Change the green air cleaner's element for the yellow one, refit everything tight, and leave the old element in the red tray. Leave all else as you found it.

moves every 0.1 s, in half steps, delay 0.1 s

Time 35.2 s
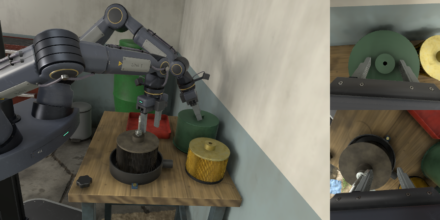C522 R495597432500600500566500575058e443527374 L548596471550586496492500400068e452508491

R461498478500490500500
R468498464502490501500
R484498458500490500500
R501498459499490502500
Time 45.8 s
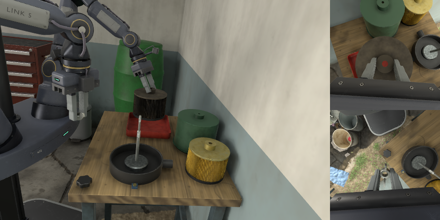C522 R448572387500600500550500587023e387498341 L493581490546586481463500407041e401488512

L499546548
L498534523
L498518505
hold
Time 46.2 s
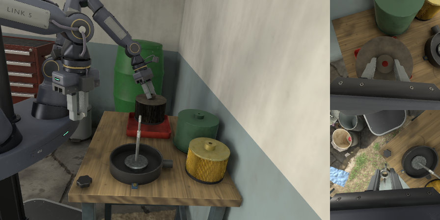C522 R448572387500600500550500587023e386498341 L494591500547587482465499406041e407489511

hold
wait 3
L496496498
L497496497
hold
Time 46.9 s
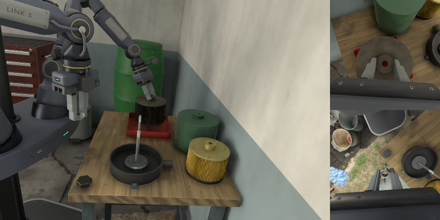C522 R448572387500600500550500587022e386498341 L494593500547587482465500406041e408489511

hold
hold
L498508499
L498522499
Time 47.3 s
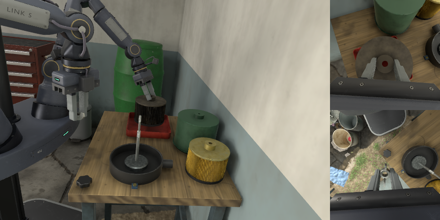C522 R448572387500600500550500587022e387498341 L494593500547587482465500406041e408489511

L496536498
L498540499
L497536501
L497528501500498500525
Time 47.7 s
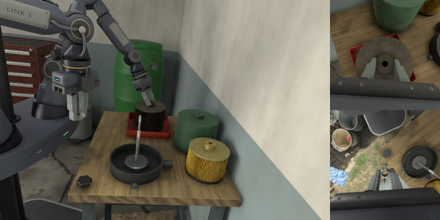C522 R448572387500600500550500587022e386498341 L494601500547587482465500406041e414490511

L496514500
L496502498500500500500
hold
hold
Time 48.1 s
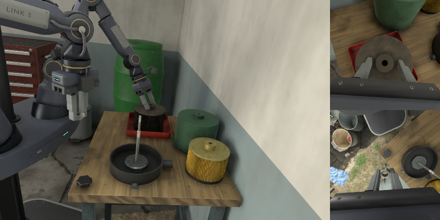C522 R448572387500600500550500587022e386498341 L494604500547587483466500406066e417491512

hold
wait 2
L498484499
L502466496
L512448483
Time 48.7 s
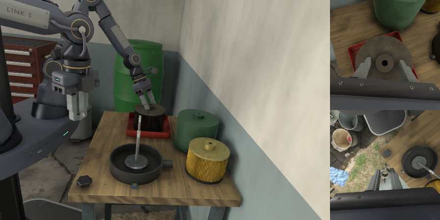C522 R448572387500600500550500587022e387498341 L494603500547587482465500406066e417491511

L524442467
L538454449
L549474434
L558486425
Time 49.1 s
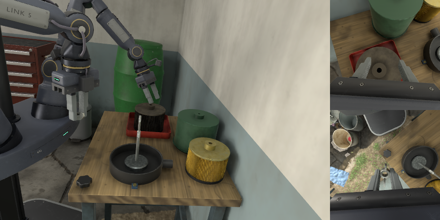C522 R448572387500600500550500587022e387498341 L499592493547587482465500406066e413489508

L563488417
L564490415
L565492413
L564494415
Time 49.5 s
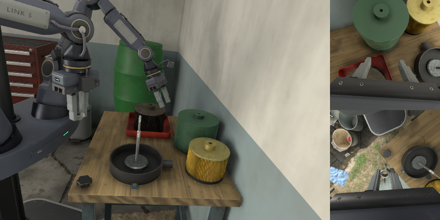C522 R448572387500600500550500587022e387498341 L512590477547587483466500406066e424490497

L563494417
L563494418
L563496417
L564496415
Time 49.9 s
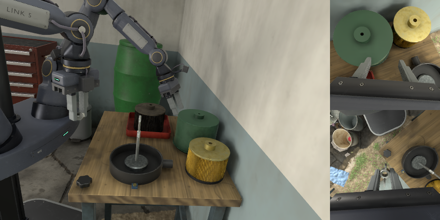C522 R448572387500600500550500587022e386498342 L526589459547587483466500406066e435494484

L564496415
L564494415
L566494416
L562494420
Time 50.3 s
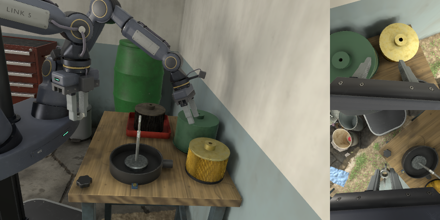C522 R448572387500600500550500587022e386497342 L540589441546587482466499406066e445503471

L557496427
L545496443
L529496465
L512496483
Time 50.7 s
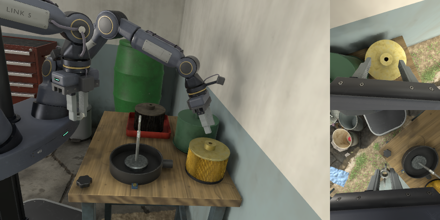C522 R448572387500600500550500587022e386497342 L552588425546587483466500406066e453514460

hold
hold
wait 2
L498498504
hold
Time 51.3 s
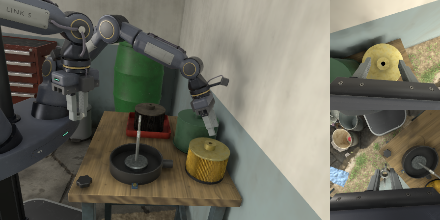C522 R448572387500600500550500587022e386497342 L554588423547587482466499406066e455516459

L498498504
L498498504
hold
hold
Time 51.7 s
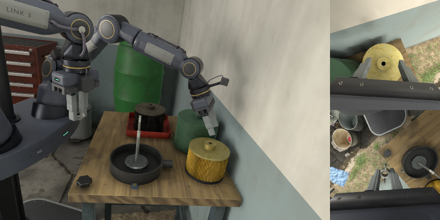C522 R448572387500600500550500587022e386497342 L554588424547587482465500406066e455516459

L499514502
L499532502503500499500
L498556504
L498568504
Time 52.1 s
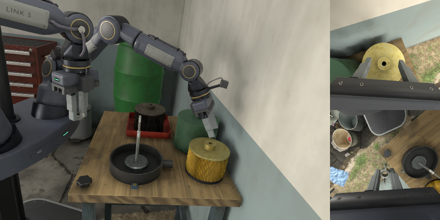C522 R448572387500600500550500587022e386497342 L554591424547587483466500406066e455517459

L498564504
L499544502
L497518501
hold
